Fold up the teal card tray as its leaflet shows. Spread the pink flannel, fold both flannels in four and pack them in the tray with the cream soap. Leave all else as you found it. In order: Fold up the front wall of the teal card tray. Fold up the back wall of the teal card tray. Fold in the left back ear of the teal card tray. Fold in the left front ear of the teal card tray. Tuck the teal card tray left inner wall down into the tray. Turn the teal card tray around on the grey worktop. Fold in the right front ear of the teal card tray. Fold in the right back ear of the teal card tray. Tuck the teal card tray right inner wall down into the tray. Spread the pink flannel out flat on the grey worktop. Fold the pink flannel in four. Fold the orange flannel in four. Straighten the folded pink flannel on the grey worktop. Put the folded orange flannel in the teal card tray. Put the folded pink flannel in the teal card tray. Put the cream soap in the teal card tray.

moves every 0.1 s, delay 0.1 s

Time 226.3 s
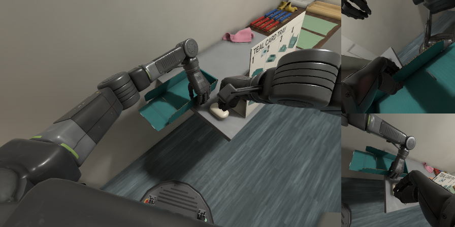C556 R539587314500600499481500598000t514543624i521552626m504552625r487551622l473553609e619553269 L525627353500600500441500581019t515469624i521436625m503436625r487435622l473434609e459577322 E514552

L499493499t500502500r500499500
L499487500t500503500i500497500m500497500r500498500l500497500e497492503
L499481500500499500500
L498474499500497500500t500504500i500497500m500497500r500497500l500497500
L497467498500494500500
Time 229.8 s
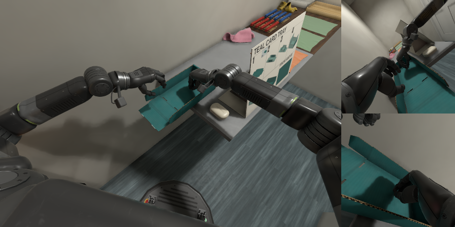C556 R524628375486597519443476578000t514543624i522552626m504552625r487551622l473553609e594577286 L484604350541587526426549453036t515479624i521428625m504427625r488427622l472425609e381580286 E514552

R501511499 L478507525506488493500
R500508499 L476510530507488493500
R501509499t502509497i499494498m500498499 L476511532506490493500
Rt503523489i498486494m501494496 L480510528505492494500
R501509499t506534479i497478489m501490494 L487507520503495496500
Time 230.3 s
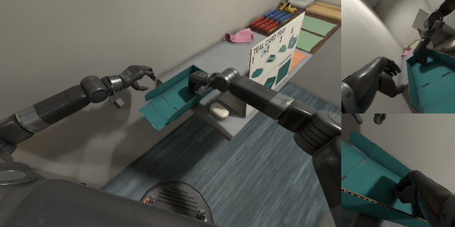C556 R525631375486597520443475578000t514545623i522552626m504552625r487551622l473553609e593579286 L473608365545579542443562446036t515479624i521428625m504427625r488427622l472425609e379583281 E514552

Rt506533478m501490494 L495504509
Rt506531480i497478489 L499500503501499500500
R502507498
hold
Rt507531481i497478489 L501500500
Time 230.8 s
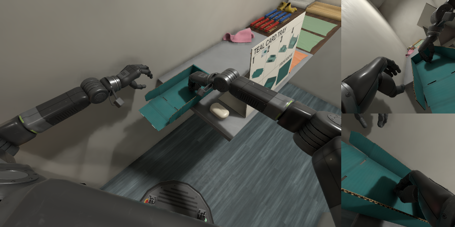C556 R524631375485597520443475578000t513550621i521550625m503551624r487551622l473553609e593580286 L470610368545576546446564446036t515479624i521428625m504427625r488427622l472425609e380585280 E514552

L501506501
L501513502500499500500
Rt506525485i498482491m501491496 L500520503501498499500
Rt504517490i498487494m501494497 L501523502502498498500
Rt503510495i500491497m500496499 L501519500502498498500
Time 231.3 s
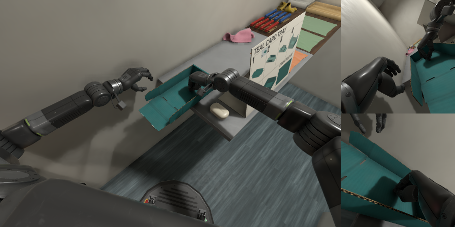C556 R524631375485597520443475578000t512550621i521550625m503551624r487551622l473553609e593580286 L470615369545576547447565446036t515479624i521428625m504427625r488427622l472425609e381588279 E514552

Rt502504497i501495498m500498500 L503510497501498499500
Rt500496500i499500500m500500501 L504503489
Rt500496500i499502500m500501501 L508500482
Rt501504498i499498499m500499500 L510499480
Rt504520491i498490495m501495498 L513498483
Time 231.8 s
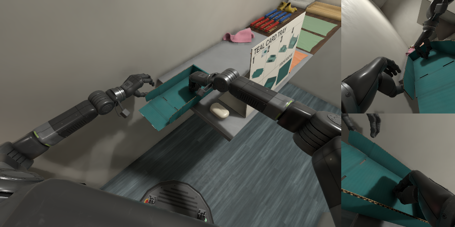C556 R524631375485597520443475578000t513546621i523548625m503551624r487551622l473553609e593580286 L472620365545575549449567445036t515479624i521428625m504427625r488427622l472425609e384596273 E514552

Rt506532482i497483491m501491496 L515498486
Rt507532481i496484491 L517499488500501500500
Rm502490496 L518499490
R503507499t507527483i499484491 L519499492t501501501
Rt508527483i499483490 L521499495500501500500t502501501
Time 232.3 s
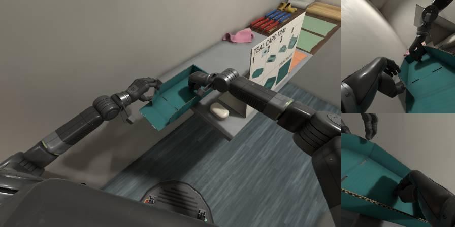C556 R524631375485597520443475578000t512553619i520545623m502551624r487551622l473553609e593580286 L479619359546575549449567446037t514479624i521428625m504427625r488427622l472425609e388604269 E514552

Ri499484491 L521499498
Rm503489495 L521499501
Rt506524485i499485493m502490496 L520499503t502500500
Rt504517490i500489496m501492497 L520500505
Rt502509494i501494498m500494498 L519500508500501500500t502499500
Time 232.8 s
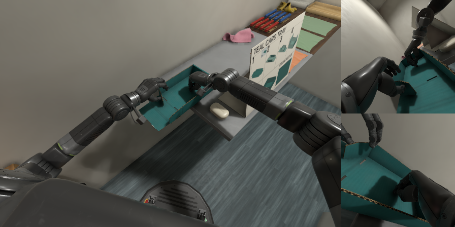C556 R524631375485597520443475578000t513554620i520546624m503552625r487551622l473553609e593580286 L489619359546575548448567446038t515480625i521428625m504427625r488427622l472425609e396611271 E514552

Rt502501499i504498500m501497500 L517499511
Rt502493501i506502501m502498501 L515499513
Rt499493501i501503501 L514499515
Ri501503501 L512499516t501498499
Rt498495501i501503501 L509499517500501500500t500498499
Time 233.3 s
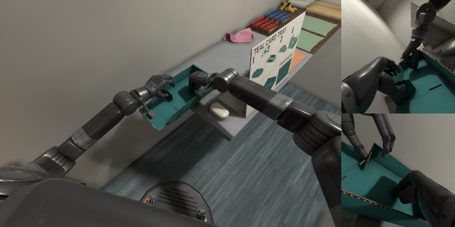C556 R524631376486597521443475578000t513550619i523547625m503552625r487551622l473553609e593580286 L496619364546575548448566447038t516480625i521428625m504427625r488427622l472425609e404614277 E514552

Rt498495501 L506499517
Ri502504501 L503499516
L502499511
Rt497495501 L501499501t499499500
L500499491
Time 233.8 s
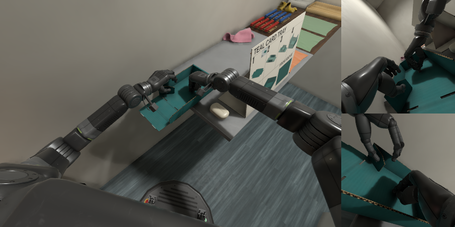C556 R524631376486597521443475578000t513549619i524546624m503551625r487551622l473553609e593580286 L498619371547575547447566447037t516479624i521428625m504427625r488427622l472425609e406612284 E514552

Ri502505502 L497499483
Rt497495500 L494499479t499499500
Rt496495500i503506502 L489499478t498499500
L486499479
L482499483t499501500
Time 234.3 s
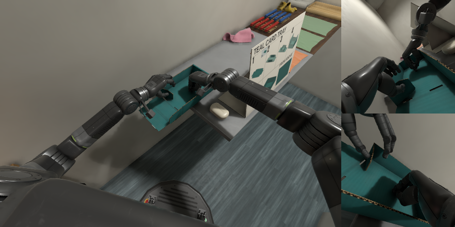C556 R524631376486597521443475578000t513548618i525549625m503551624r487551622l473553609e593580286 L495619363547575547448567447036t515478624i521428625m504427625r488427622l472425609e403613278 E514552

L480498485500501500500t500501500
Ri500501500 L478491481500503500500
Ri499500500 L480484476500506500500
Ri498500500 L493480471500507500500
Ri498501500 L510482470500506500500
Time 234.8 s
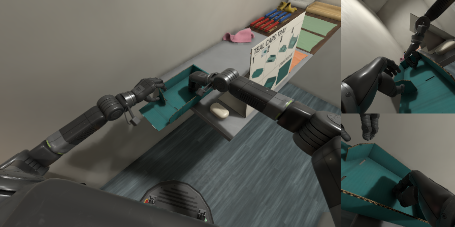C556 R524631376486597521443475578000t512545618i525549625m503551625r487551622l473553609e593580286 L485616353549575545445567450037t514479624i521428625m504427625r488427622l472425609e390605271 E514552

Rt497500501i498500500 L525484465500505500500
L533487460500505500500
Rm501499500 L536492458500505500500
Rt498500500 L535497461500504500500
Ri500499500 L530503471500503500500
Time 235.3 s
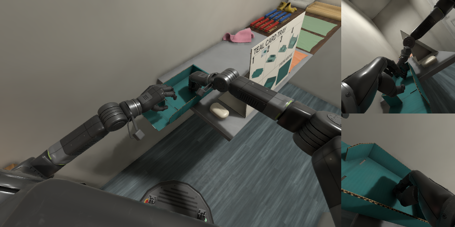C556 R524631376486597521443475578000t511545619i523549625m503552625r487551622l473553609e593580286 L498610335553574541441567455037t514479624i521428625m504427625r488427622l472425609e393610267 E514552

Rm500499500 L523506480
Rt498499500i499499499 L513505490
L506502496
L501500500500501500500
Ri499498500
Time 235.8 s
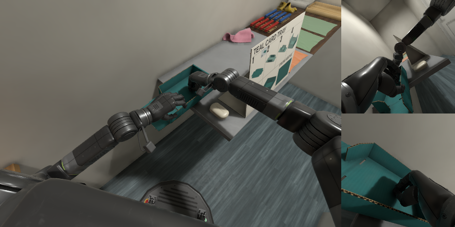C556 R524631376486597521443475578000t511545619i522550625m503552625r487551622l473553609e593580286 L506611328554574540440567456037t514479624i521428625m504427625r488427622l472425609e401618263 E514552

hold
hold
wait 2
L501500501
hold
L502500501
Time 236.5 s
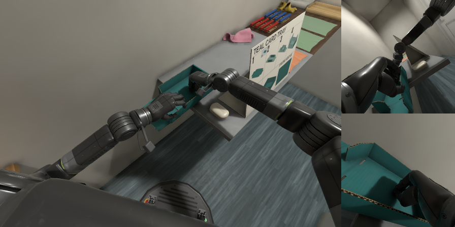C556 R524631376486597521443475578000t510545619i522549625m503552625r487551622l473553609e593580286 L506611328554574540440567456037t514479624i521428625m504427625r488427622l472425609e401617263 E514552

Rm500499501 L501500500
hold
hold
Rt499499500 L501506500
L501513499
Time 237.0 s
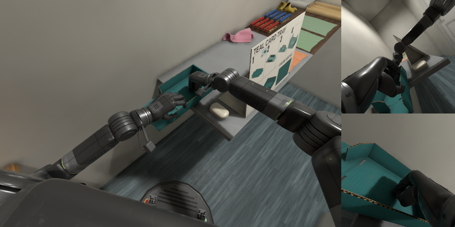C556 R524631376486597521443475578000t510545619i522549625m503552625r487551622l473553609e593580286 L506612329554574540440567456037t514479624i521428625m504427625r488427622l472425609e401617263 E514552

L501520499
L501520499
L498514502500499500500
L493506506
L488501510500498500500
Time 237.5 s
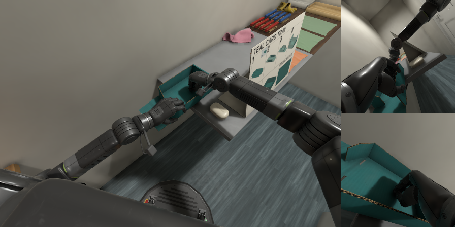C556 R524631376486597521443475578000t510544619i521549625m503552625r487551622l473553609e593580286 L506619328554574540440567456037t514479624i521428625m504427625r488427622l472425609e401618260 E514552

L486499514500498500500
L487499516499497500500
L489499518500497501500
L493499518500497500500
L495499519500497500500
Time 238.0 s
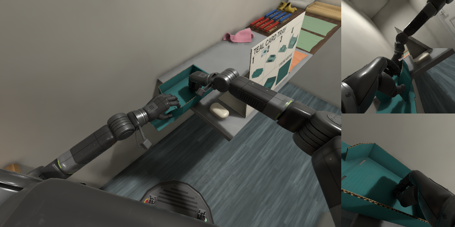C556 R524631376486597521443475578000t510544619i521549625m503552625r487551622l473553609e593580286 L500620334553574541442567454037t515479624i521428625m504427625r488427622l472425609e397615262 E514552

L498499520500496500500
L500499519500496501500
L503499519500496500500
L506499519500497500500t499501500
Rt499500500 L508499518501497500500t499501501
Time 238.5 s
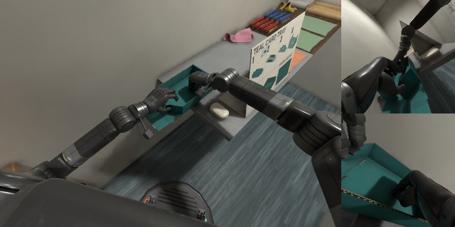C556 R524631376486597521443475578000t510544619i521549625m503552625r487551622l473553609e593580286 L499620344550575544445567450037t516479624i521428625m504427625r488427622l472425609e400616266 E514552

L511499516501497500500
L513500515500496500500
L515500513500496500500t499499500
L516500511500496500500
L518500509500497501500
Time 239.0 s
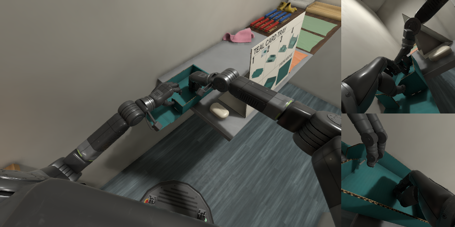C556 R524631376486597521443475578000t510544619i521549625m503552625r487551622l473553609e593580286 L504619352547574547448567447039t515481625i521428625m504427625r488427622l472425609e410620270 E514552

L519499507500497500500t500498499
L519499504500497500500
L516499502
L512499500
L502499500
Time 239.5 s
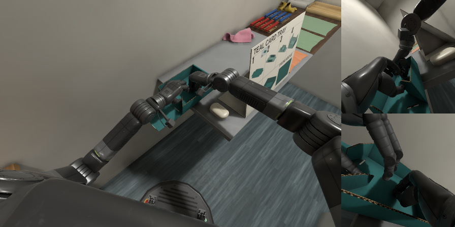C556 R524631376486597521443475578000t510544619i521549625m503552625r487551622l473553609e592580286 L512620355545575549450567444038t514480624i521428625m504427625r488427622l472425609e422625271 E514552

L493500499
L484499498500502500500
L479499495500503500500t501499500
L478499492501504500500
L480500487500504500500
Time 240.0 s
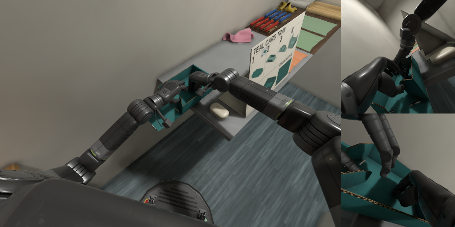C556 R524631376485597521443475578000t510544619i521549625m503552625r487551622l473553609e592580286 L508619355545575549449567446037t514479624i521428625m504427625r488427622l472425609e416623271 E514552

L483500484500504500500t501500500
L485499482500504500500t500501500i500499500m500499500r500499499l500499500
L485500481500504500500
L483499481t500502500i500498500l500499500
L478499481501501499500r500499500l500499500
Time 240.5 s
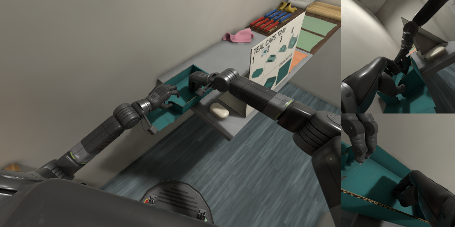C556 R524631376486597521443475578000t510544619i521549625m503552625r487551622l473553609e593580286 L499619347549574546446567449038t515479624i522427625m504427625r488426621l473424609e403617267 E514552

L473498481m500499500l500499500
L469498481501501498500l500499500
L467497482t500501500i499499500m500498500r500498500l500498500
L467498481501500499500
L469498481502500499500t500502500i500498500m500498500r500498500l500498500
